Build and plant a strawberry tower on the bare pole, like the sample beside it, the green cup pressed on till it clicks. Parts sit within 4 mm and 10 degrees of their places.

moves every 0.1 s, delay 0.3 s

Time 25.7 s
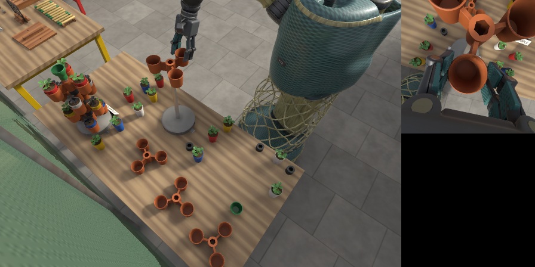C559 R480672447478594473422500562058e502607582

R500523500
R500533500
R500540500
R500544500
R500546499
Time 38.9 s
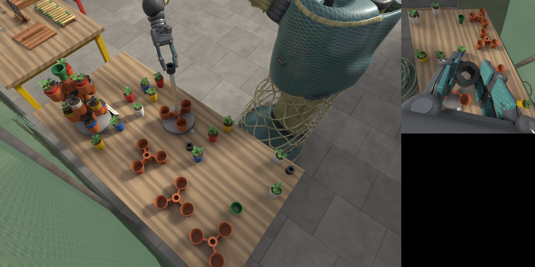C559 R468677434525570433406500465036e489639588

R501521500
R500533500
R500542500
R500547500
R500548500
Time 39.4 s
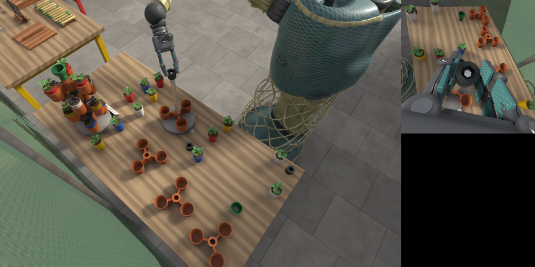C559 R468686433525570433406500465036e488642588

R500548501
R501547500
R500547500
R500547500
R500548500
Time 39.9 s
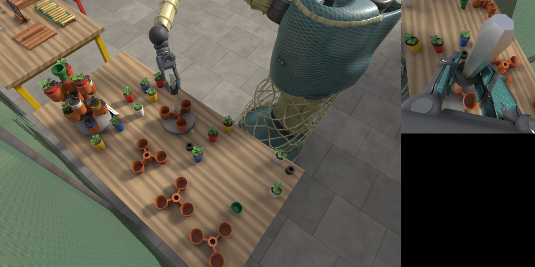C559 R468713433526570433407500465036e486652587

R500547500
R500544500
R500540500
R500531501
R500520501e498505495
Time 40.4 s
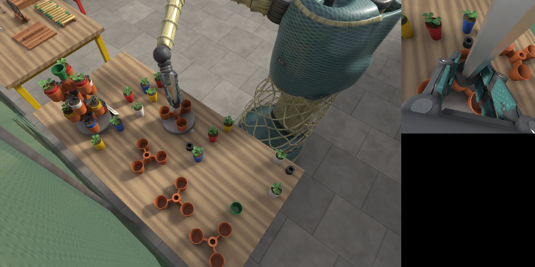C559 R468739433526570433407500464036e483663584

R500509501e499500497
R500501500500500500518
hold
hold
hold
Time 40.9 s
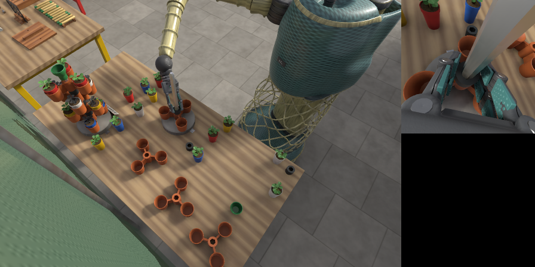C559 R468751433526569433407500464036e481669582

hold
hold
hold
R497494508
R494489517
R491486525501499501500
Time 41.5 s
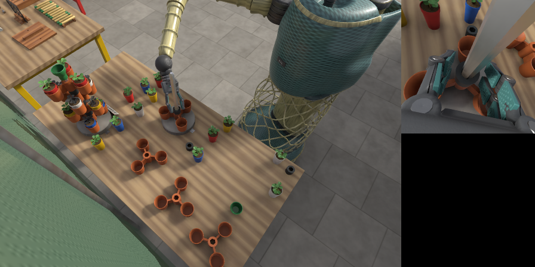C559 R468751434526569433407500464054e482669582

R489486530502499501500
R486488535504498501500
R482490539507496502520
R475492538508495503500
R469493535509496504500
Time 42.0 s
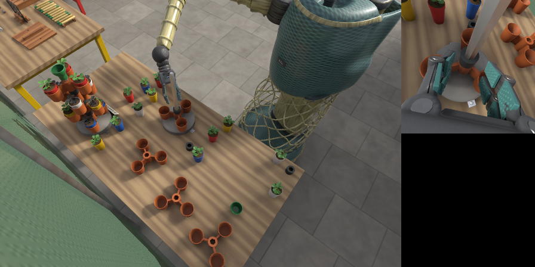C559 R463745446525571434407500464054e486668591

R463495530510497504500
R459496526510497504500
R459498526509497504500
R460500527509498504500
R460504528509498505500
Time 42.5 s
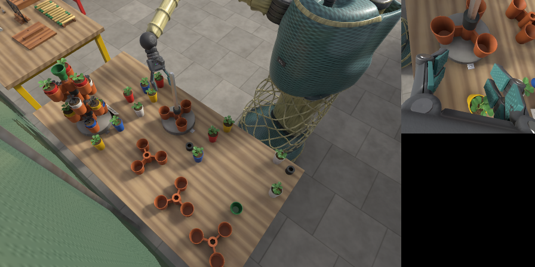C559 R447741465525582448410500457074e489663598

R461508527509497505500
R462511526508496504500
R465512524508496504500
R472511518507497504500
R481508512505498503500
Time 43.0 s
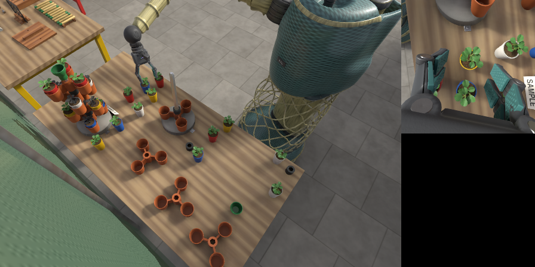C559 R425743481521590462412500452074e487661593

R491504505
R497501501
hold
R501500499500500501500
R501500499
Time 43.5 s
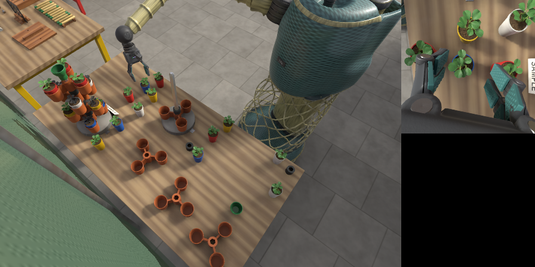C559 R414747488518594471414501448074e485661588

R501500499
R506505497
R511512495
R510517495
R507520497
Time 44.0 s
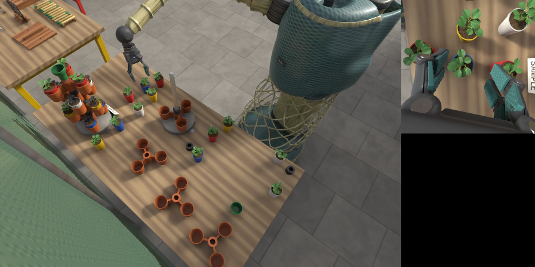C559 R414748488518594471414500448074e485661588

R504521498
R501520499
R500517500
R500512500
R500506500500500501500
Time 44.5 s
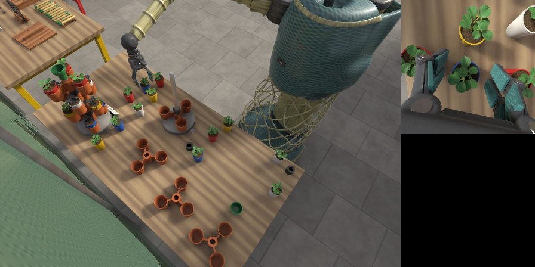C559 R417757486518594471414500448074e484664588

hold
hold
R501499500500500500477
hold
hold
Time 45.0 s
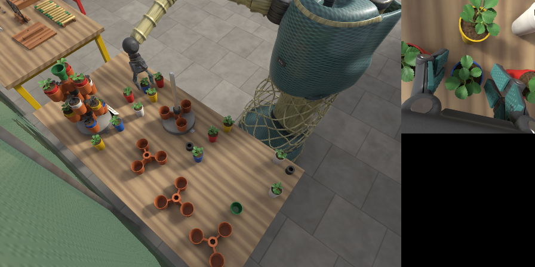C559 R417763486517594471414500448074e484667587

hold
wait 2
R500498499
R500491499
R501482499
R501475500
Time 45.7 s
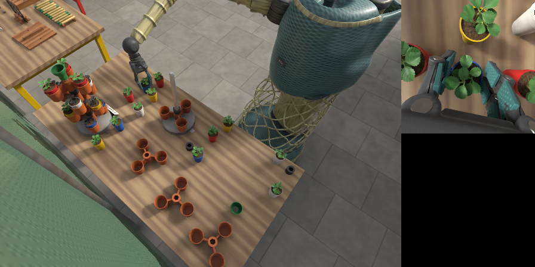C559 R418763486517594471414500448053e484667587

R501472500
R501474499
R500478499
R500487499
hold
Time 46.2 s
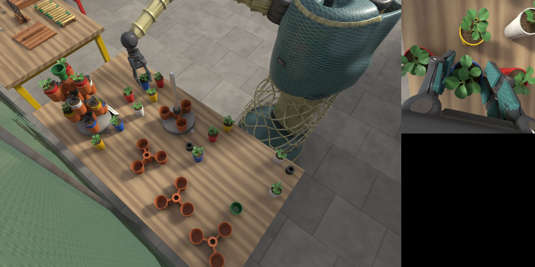C559 R418753486517594471414500448053e485663589

hold
hold
R501488499500496500500
R503476497500492500500
R506467492500489499500
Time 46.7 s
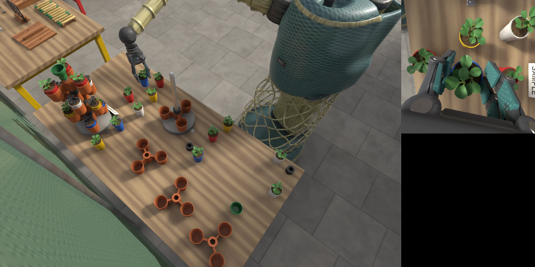C559 R417748486517594471414500448053e485660589

R511465485500485499500
R516471477500483500500
R521480470500483500500
R525490463500483500500
R527498459500483500500
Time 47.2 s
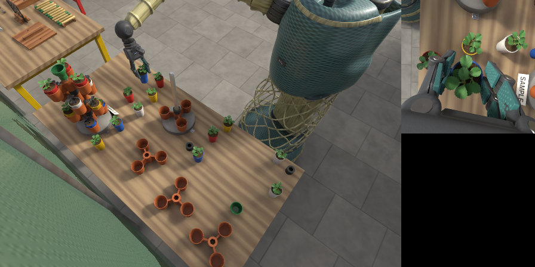C559 R420735483523594474424500435053e485656587

R528503457500484499500
R528503457500484499500
R529503458500483500500
R529503458500484500500
R528504460500484500500
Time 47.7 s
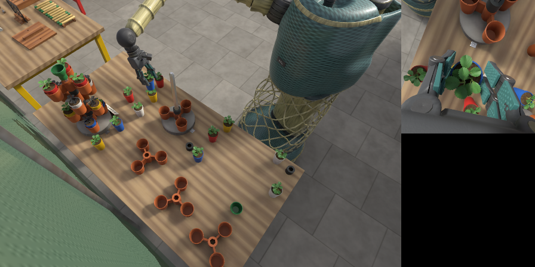C559 R433730463530594482449500414053e480653573

R525507463500485500500
R519508470500489500500
R513507479500493501500
R507503490499496501500
R503500497499499500500
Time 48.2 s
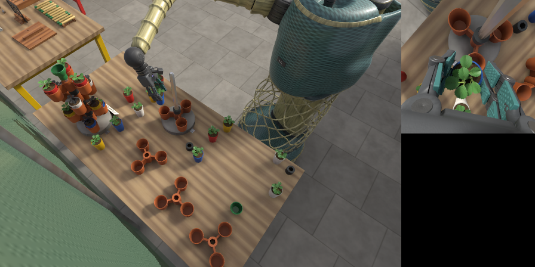C559 R449733441534594493478501402053e476653553

hold
hold
hold
hold
R500499501
